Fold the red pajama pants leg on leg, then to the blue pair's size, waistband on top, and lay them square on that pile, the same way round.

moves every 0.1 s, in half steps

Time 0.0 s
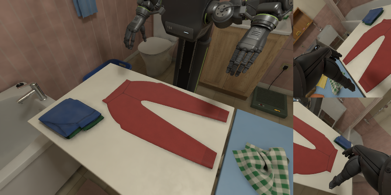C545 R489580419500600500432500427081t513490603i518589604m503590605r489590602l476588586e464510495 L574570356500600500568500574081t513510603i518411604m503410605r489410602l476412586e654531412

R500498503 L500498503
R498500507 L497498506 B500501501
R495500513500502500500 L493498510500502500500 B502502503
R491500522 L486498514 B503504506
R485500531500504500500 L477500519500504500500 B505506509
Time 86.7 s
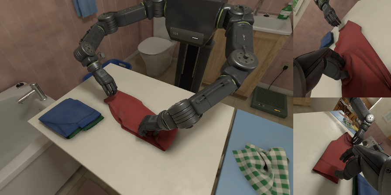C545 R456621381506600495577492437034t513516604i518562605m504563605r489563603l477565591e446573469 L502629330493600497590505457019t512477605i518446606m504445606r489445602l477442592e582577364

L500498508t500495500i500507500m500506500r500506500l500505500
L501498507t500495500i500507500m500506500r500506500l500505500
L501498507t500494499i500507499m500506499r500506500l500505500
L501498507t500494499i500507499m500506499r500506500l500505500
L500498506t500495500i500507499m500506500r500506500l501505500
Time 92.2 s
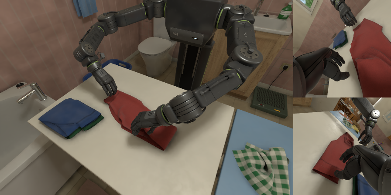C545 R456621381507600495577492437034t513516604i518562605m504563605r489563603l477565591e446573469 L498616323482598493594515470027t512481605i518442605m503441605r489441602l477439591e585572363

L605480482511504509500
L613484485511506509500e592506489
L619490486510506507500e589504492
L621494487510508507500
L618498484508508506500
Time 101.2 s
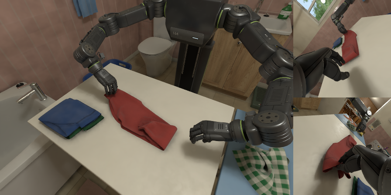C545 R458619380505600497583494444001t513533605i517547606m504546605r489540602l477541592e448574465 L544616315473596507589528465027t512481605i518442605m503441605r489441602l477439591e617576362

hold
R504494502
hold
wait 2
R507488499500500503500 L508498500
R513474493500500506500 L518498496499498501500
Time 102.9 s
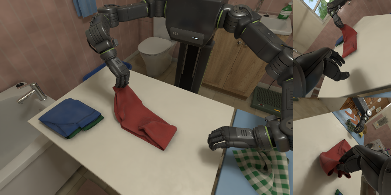C545 R473601371488599497583508444001t513533605i517547606m504546605r489540602l477541592e452561456 L557616309470595506590531471027t512481605i518442605m503441605r489441602l477439591e624576363

R579462455494504525500e539454443
R583466454492504527500
R587476452494504528500
R587486452495504530500
R590498450495504530500
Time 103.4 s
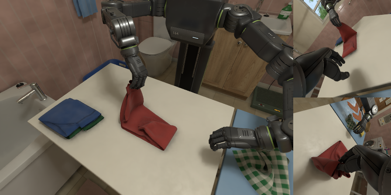C545 R488595361470595494579521442001t513533605i517547606m504546605r489540602l477541592e461552444 L558616309469595506591531471027t512481605i518442605m503441605r489441602l477439591e624575363

R590510450497502531500
R589520451495502532500e589482428
R587530452497500531500e593490435
R583536456495500530500e593504438
R577538459497498525500e593524441
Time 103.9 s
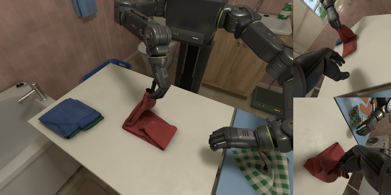C545 R505598350450587493571536440001t513533605i517547606m504546605r489540602l477541592e478549431 L558616309470595506591531471027t512481605i518442605m503441605r489441602l477439591e624576363

R570546463497498523500e589536448
R563552467500496520500
R556558471500496517500
R550560474501496516500e581552469
R543560478501496513500
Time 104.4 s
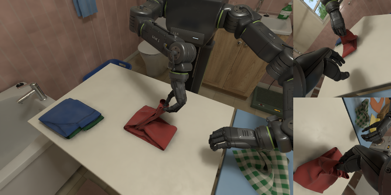C545 R519608342438578492566547441001t513533605i517547606m504546605r489540602l477541592e494556422 L558616309470595506591531471027t512481605i518442605m503441605r489441602l477439591e624575363

R536560482501496510500
R529556486
R523552489
R519548493e540544495
R513542496e534542495
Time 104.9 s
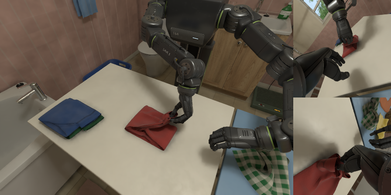C545 R525620338434575492565550443001t513533605i517547606m504546605r489540602l477541592e505565420 L558616309470595506591531471027t512481605i518442605m503441605r489441602l477439591e624575363

R508528500
R504514502
hold
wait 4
R498498504
R497498506
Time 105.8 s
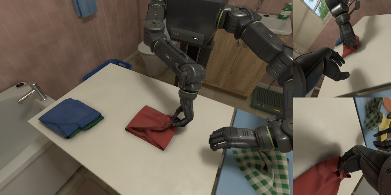C545 R526623338434575491565550443001t513533605i517547606m504546605r489540602l477541592e507568420 L558616309470595506591531471027t512481605i518442605m503441605r489441602l477439591e624576363

hold
hold
hold
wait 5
R504498502497500497500
R508498500493500493500
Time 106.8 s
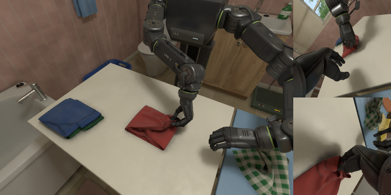C545 R526623338435575491565550443001t513533605i517547606m504546605r489540602l477541592e507568420 L558616309470595506591531471027t512481605i518442605m503441605r489441602l477439591e624576363

R511500497490500490500
R513500496490500490500
R510500499493500493500
hold
R503498503497500497500
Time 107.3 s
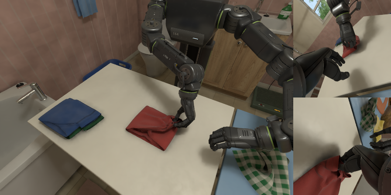C545 R528624337439578487567543440001t513533605i517547606m504546605r489540602l477541592e505569420 L558616309470595506591531471027t512481605i518442605m503441605r489441602l477439591e624576363

hold
hold
hold
R500498503499500499500
R501498501497502497500t501517493i500492497m500496498r500503500l499503501
R504498499495502491500t500503497i500501499m500504500r500511501l499511501
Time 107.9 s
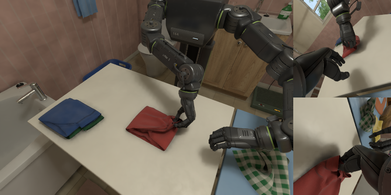C545 R529624336440579487568541439001t513533605i518547606m504546605r489541602l476542592e504569420 L558616309470595506591531471027t512481605i518442605m503441605r489441602l477439591e624576363

R507498496493502487500t500491499i500510500m500511500r500515501l499517501
R510496496490502481500t500487499i500512500m500512500r500516500l500518500
R514496495489502480500t500486500i500511500m500510500l501510499
R517494495486502477500t500492500i500505500m500505500l501505499
R517494492485502476500t500497500i500501500m500501500
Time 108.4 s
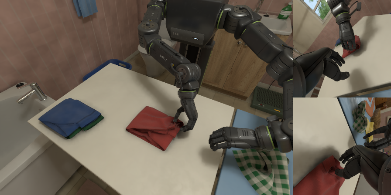C545 R532624334450585482571528436027t513519604i518560606m504559605r489558602l476560592e501571421 L558616309470595506591531471027t512481605i518442605m503441605r489441602l477439591e624576363

R519494490482502473500
R519494490484500471500t500501500
R520492492485500473500
R517490492486500474500
R516482493488500479500
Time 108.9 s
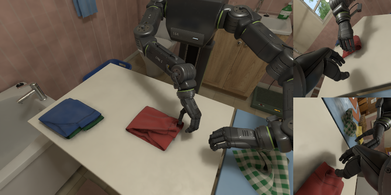C545 R536623332464590474574510434026t513520604i518559606m504559605r489559602l476561592e497574423 L558616309470595506591531471027t512481605i518442605m503441605r489441602l477439591e624576363

R510472496489500480500
R501460501493500481500
R491450508498500480500e470482506
R476448515502500479500e459476512
R466450522506500477500e452474516
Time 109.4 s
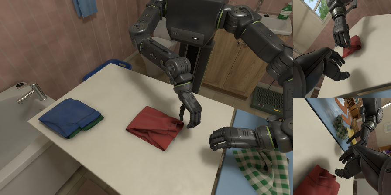C545 R535615332478593471575496433026t513520604i518559606m504559605r489559602l477561592e491572424 L558616309469595506590531471027t512481605i518442605m503441605r489441602l477439591e624576363

R470462521e463478511
hold
R493490507502500496500
hold
hold
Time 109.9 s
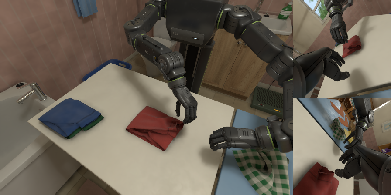C545 R533611334484595473574493433026t513520604i518559606m504559605r489559602l477561592e486569426 L558616309469595506590531471027t512481605i518442605m503441605r489441602l477439591e624576363

hold
R484498510500498497500
R470498515502498493500
R453498523502496490500
R441498528503496486500
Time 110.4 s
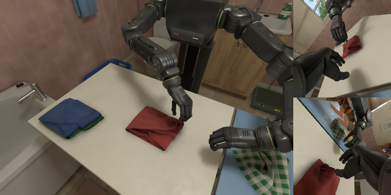C545 R529611335487595473575492434026t513520604i518559606m504559605r489559602l477561592e483571428 L558616309469595506590531471027t512481605i518442605m503441605r489441602l477439591e624576363

R430498534503496483500
R423498535503494480500
R416498539503494480500
R411498541505494479500
R407498545505494479500e449524548
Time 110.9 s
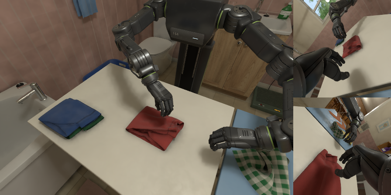C545 R513611343501597475575483437026t513520604i518559606m504559605r489559602l477561592e471576436 L558616309469595506590531471027t512481605i518442605m503441605r489441602l477439591e624576363

R406500543503492477500e455522546
R406504543502492479500
R409510543502490479500
R411516543503492480500
R417520541502492482500
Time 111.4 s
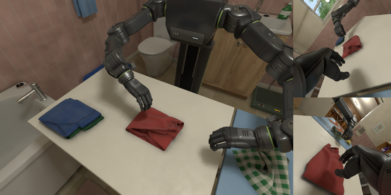C545 R495613351517596477576473441026t513520604i518559606m504559605r489559602l477561592e463581446 L558616309470595506591531471027t512481605i518442605m503441605r489441602l477439591e624575363

R423522538503492483500
R430520534502492484500
R441520528502494487500
R451516524502496490500
R467512518
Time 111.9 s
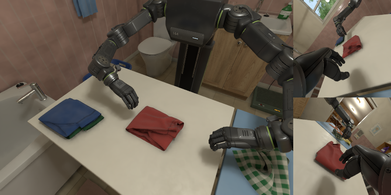C545 R483617356527594479575466444026t513520604i518559606m504559605r489559602l477561592e461585450 L558616309470595506591531471027t512481605i518442605m503441605r489441602l477439591e624575363

R483506511500498497500
hold
hold
hold
hold
R503498500t500497500i500502500m500503500r500503500l500502500 L491496511t500505500i500494500m500494500r500494500l500494500
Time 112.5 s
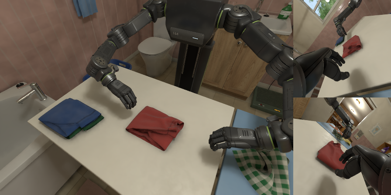C545 R481617357528594479575466444026t513520604i518559606m504559605r489559602l477561592e461585450 L558616309470595506591531471027t512481605i518442605m503441605r489441602l477439591e624575363

R509500497500502500500 L483496517500502500500
R513502493500504503500m500502500 L473496526t500505500
R514504492 L465498530
R516506490498504504500 L458498534499504501500
R519506490498504504500 L455498537499504501500
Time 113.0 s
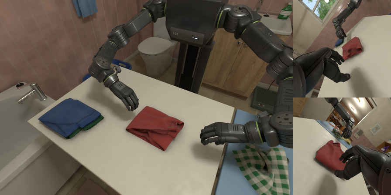C545 R483618355526594479575467443031t513517604i518561606m504561605r489562602l476563592e462586449 L553616313470595506590531470038t512486605i518436605m503436605r489435602l477433591e625576364

R520510489498504504500 L450498540499504501500
R520512489498506504500e506498492 L447498543500504500500
R516514490498506504500 L442496544500506500500
R514514492498506504500 L441498545e482500495
R511516495498506504500 L438500545499504501500e480498494
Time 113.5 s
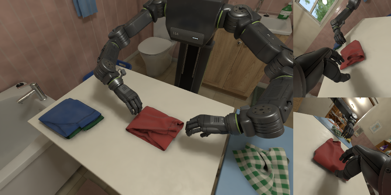C545 R487621352522595478574469440031t513517604i518561606m504561605r489562602l476563592e462586448 L541616322470595507589531466038t512486605i518436605m503436605r489435602l477433591e623577364

R510516496 L435504545e477500494
R509518497 L437512544e473510495
R507520499 L440520541
R506522500499500501500 L454528530
R506522500 L468534522
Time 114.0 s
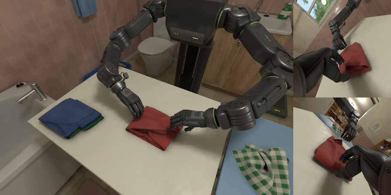C545 R488625351521595477573469439031t513517604i518561606m504561605r489562602l476563592e464587448 L530619329470595507589531466038t512486605i518436605m503436605r489435602l477433591e620578363

R504522502 L483540514
R504520502 L490542510
R501518501 L494544508
R501514501 L497540506
R500510503 L498530504
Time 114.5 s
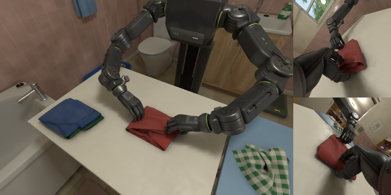C545 R489629351521595477573469439031t513517604i518561606m504561605r489562602l476563592e465589447 L528628330469595507589531466038t512486605i518436605m503436605r489435602l477433591e617583364

hold
hold
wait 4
R501500501 L500500503
R501504501 L498502504
R501506501 L497504503
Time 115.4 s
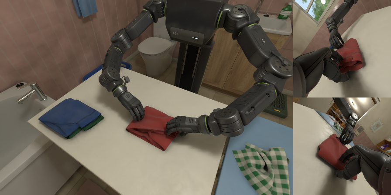C545 R489630351520595477573469439031t513517604i518561606m504561605r489562602l476563592e466590447 L528630330469595507589531466038t512486605i518436605m503436605r489435602l477433591e617584364

R501506501 L497506503
R501506501
L499506501
R503504500 L499506501
Lt501500500i500499501
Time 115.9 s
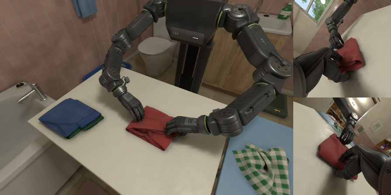C545 R489630351520595476573469439031t512518604i518561606m504561605r489562602l476563592e466590447 L527630330469595506589531465038t512486605i518436605m503436605r489435602l477433591e616584364

Rt500500501 L499504501
R501504501t500500501
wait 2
Rt500501500i500499500r500499500 Li500502500r500501500l500502500
R503506500t500506500i500494500m500495500r500495500l500495500 L498504504t500495500i500507499m500505500r500506500l500506500
R504506499 L496506504
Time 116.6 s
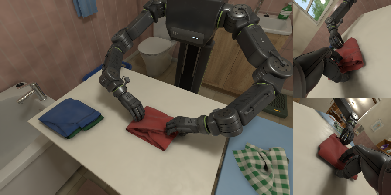C545 R489630351520595477573470439029t513519605i518560606m504560605r489560602l476562592e466590447 L527630330469595506589531465037t512486604i518437606m503436605r489436603l477435591e616584364

R506504497i500494500m500495500r500495500 L494504506i500506500r500506500l500506500
R507502499t500504500i500493500m500495500r500495500l501495500 L493504504t500496500i500505500m500505500r500506500l500505500
R507502499t500504500m500495500r500495500l501494500 Lt500496500i500505500m500505500r500506500l500505500
R507504499t500505500i500493500m500495500r500495500 L493502504i500506500r500506500l500505500
R506504497t500505500i500492499m500494500r500494500l500495500 L494502506t500496500i500506500m500505500r500506500l500505500
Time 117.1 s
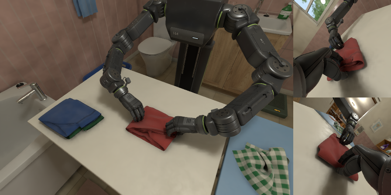C545 R490631350520595476573469439014t512526605i518552606m504553606r489553602l477553592e467590446 L526631331469595507588531465024t512479604i518443606m503443605r489446603l477444591e615585364

R506504497t501506500i500491499m500494500r500494500l500495500 L493504504t500495500i500506500m500505500r500506500l500505500
R506504497t501507500i500491499m500494500r500494500l500495500 L493504504i500507499m500505500r500506499l500504500
R506504497t501508499i500491498m500493499r500494500l500494500 L493504504t501494500i500508499m500505500r500506499l500504500
R506504497t501509499i499497499m500493499r500494500l500494500 L493504504t501494500m500505500r500506500l500504500
R506506497t502505499m500493499r500494500l500494500 L493506504t501493500i500507500m500505500r500505500l500504500
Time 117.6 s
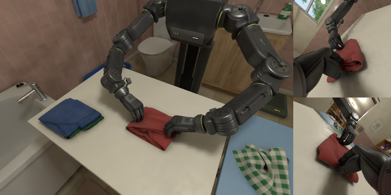C545 R491631349521595476573469439005t511528606i518545606m504547606r489544603l477545592e468590445 L525630331469595507588532465015t512476605i518450606m503449605r489455602l476450591e614585364

Rm500493499r500494499l500494500 L493506504t501491499i500502499m500505500r501505500l500505500
R503504500t502511497i500494498m500497498 L494506506t501492499m500506500r501506500l500505500
Rt503519494i500490497m500496497 L496506504t502495499m500506500l501505500
Rt504526490i499487495m500494496 Lt502493498i500504499m500501499r500499500l501502500
Rt504526489i499487494 Lt503484495i499508498m500503498
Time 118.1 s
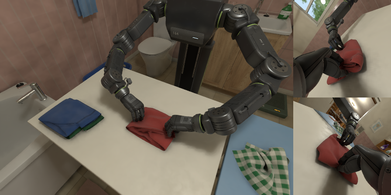C545 R492631349520595476573469440001t512531605i518544606m503545606r489539602l477540592e468590445 L524630332469595506588532465011t511475606i518451605m503453606r490461603l477457592e614585364

L500504503t503476492i499512496m500504497
R501506501 Lt504474490i499513495m501506497r500499500
Ri496490496m501493497
R501504501i495492497 L500506503
hold
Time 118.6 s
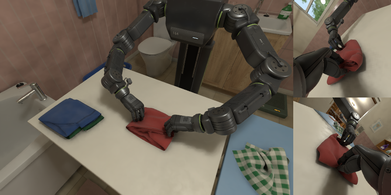C545 R492631349520595476573469440000t511532605i519541605m503545606r489538602l477540592e468590445 L523630332469595506588531465006t511470605i518452606m504451605r490458602l477457592e614585364

Rt504524490i497490496
hold
Ri500489495
hold
hold
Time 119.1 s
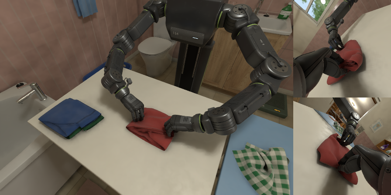C545 R492631349520595476573469439000t510533605i516542605m503545606r489538602l477540592e468590445 L523630332469595506588531466006t511470605i518452606m504451605r490458602l477457592e614585364

hold
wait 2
R501496501 L500498503
R501486501 L500488503
R501474501 L500476503
R501464501 L498466504
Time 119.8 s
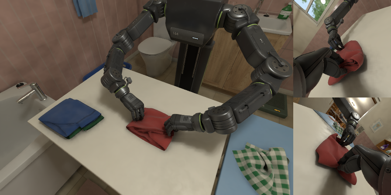C545 R492629348520595477573469439000t510534605i518542605m503545606r489538602l477540592e468590445 L523628332469595507589531466006t511470604i518452606m504451605r490458603l477457592e614584364

R504458502 L497458506
R506456500 L496454507
R508460500 L494458506
R506466500 L494466506
R504476502 L496476504
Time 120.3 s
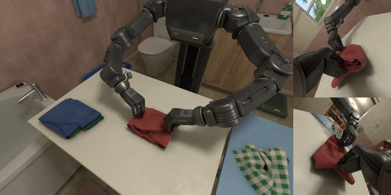C545 R493622348520595477573469439000t510534605i518542605m503545606r489538602l477540592e466586445 L522621332469595506589531466006t511470604i518452606m504451605r490458603l477457592e615581363

hold
hold
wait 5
R500488503 L498488504
R500476503499502501500 L498478504499500501500
R500464503497504503500 L496464507496498501500
